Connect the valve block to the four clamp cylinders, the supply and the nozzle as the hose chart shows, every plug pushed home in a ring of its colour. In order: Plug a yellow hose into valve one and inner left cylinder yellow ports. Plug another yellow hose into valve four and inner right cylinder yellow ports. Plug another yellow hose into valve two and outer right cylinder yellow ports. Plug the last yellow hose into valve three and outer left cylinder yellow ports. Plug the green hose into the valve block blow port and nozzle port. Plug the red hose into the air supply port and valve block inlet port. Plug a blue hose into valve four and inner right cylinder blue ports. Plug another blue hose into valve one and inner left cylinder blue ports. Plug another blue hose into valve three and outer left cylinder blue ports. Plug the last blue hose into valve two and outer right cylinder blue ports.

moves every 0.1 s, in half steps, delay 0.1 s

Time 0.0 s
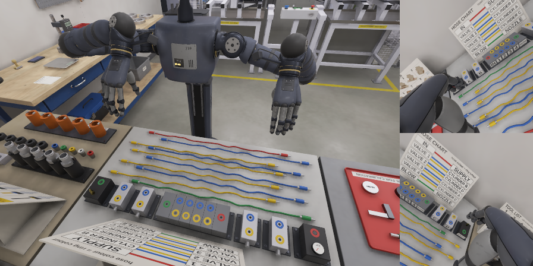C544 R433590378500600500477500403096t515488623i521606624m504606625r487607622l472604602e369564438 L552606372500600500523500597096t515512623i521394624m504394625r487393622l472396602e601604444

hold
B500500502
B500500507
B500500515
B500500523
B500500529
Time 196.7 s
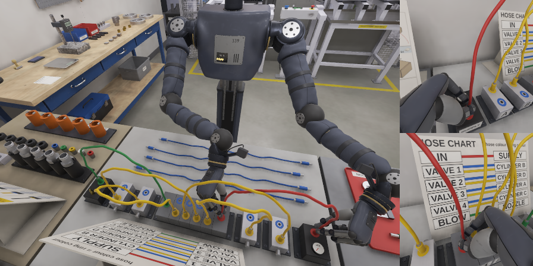C544 R505648312533582452424493436000t516537624i517552626m506545563r490542556l478542551e458619414 L575649300436575513529507596000t519461624i517448626m507455563r490457556l478458551e593621391

hold
hold
hold
hold
R497506498r500501500 L502506497
R494498501t501519493i503482492m500500501r500500501l500500501 L505500496t498483493i503518492m500500501r500501501l500501501
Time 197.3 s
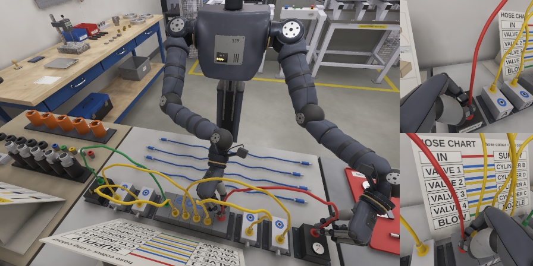C544 R505648312533582452424493436000t516537624i517552626m506545563r490543556l478542551e458619414 L575649300436575513529507596000t519461624i517448626m507455563r490457556l478458551e593621391

R486486512t500506497i501496497m500499506r500500503l501499503 L518488493t497495498i500504497m500501505r500502504l500501503
R477474530t499495500i498512501m500498508r500498508l501498507e462504511 L535476496t496507500i499491500m500501509r500501506l500501505
R483470562500500503500t499491500i498513500m500500506r500499505l500498505e453514523 L546468525t496509500i498488500m499499507r500501506l501502505
R498472593504498505500i498511500m500500502e457522531 L546470562498500493500t497508500i499488500m500500502r500501503l501501503
R510488597512494511500i499504499m500500502r500500502l500500502e473516522 L531486583496498482500i499494500m500500502r500500502l500500502
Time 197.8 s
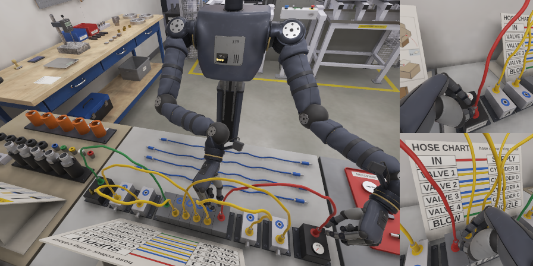C544 R502643322531583454424493436006t515532624i516563626m506544570r490541563l478539557e450622418 L582645303437576514529507596006t515468624i515438626m506455571r490459562l478460556e597624394

R506494582521490518500m500500502 L517494578491498471500r500500502l500500502
R482500564526486522500m500500502r500500502 L500500560491498466500
R454500548526486525500m500500502l501500501 L491500543492498464500m500500502r500500502e492536544
R432498534525488526500m500500502r500499501 L484498525492498464500r500501501l501500501
R425498524525488526500 L480496513491498466500m500501501r500501501
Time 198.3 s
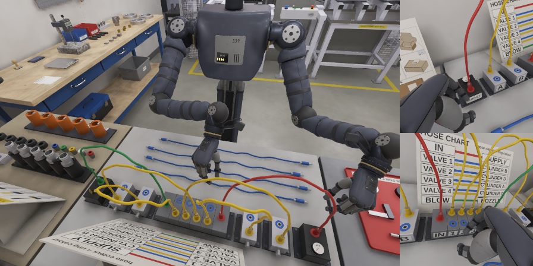C544 R494642342516596475433492426010t515529624i515565625m506543574r490541565l479539559e441620420 L585643319464593504528506596011t515472624i515435625m507456574r490459565l479461559e596636409

R424498518525486526500r500499501e451470499 L481498508491496466500r500501501
R422498517524486528500e452468501 L482500507491496466500
R423500520521488528500e455470504 L481500508490498463500
R423502523521488528500 L482498511490498463500
R425502524519488529500 L482500514489498464500
